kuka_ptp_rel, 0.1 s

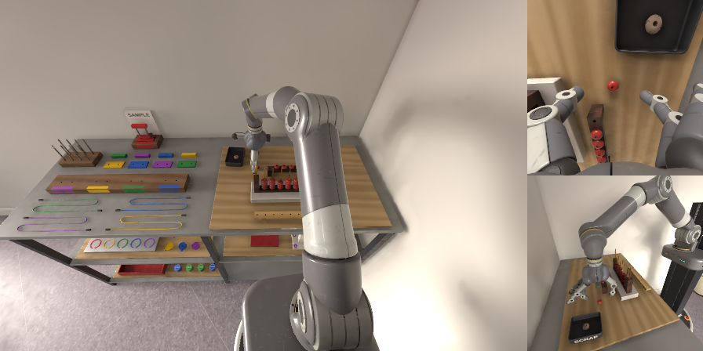R joints 6 49 19 74 -36 69 11, 725 71 72, 1 0 -100, 97 -23 0, 98, tips 0 -67 176, 30 125 157, 0 55 178, -30 125 157. Torso joints 759. Base. Camera 16 144 775, 65 -10 -76, -15 -99 0

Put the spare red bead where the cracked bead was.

PTP_REL {A1 0.10, A2 0.38, A3 -0.05, A4 0.23, A5 0.18, A6 -0.57, A7 0.17}
GRIP(79.9)
SET_thumb({thumb_x 0.0, thumb_y 2.7, thumb_z 0.2})
SET_middle({middle_x 0.0, middle_y -3.5, middle_z -4.5})
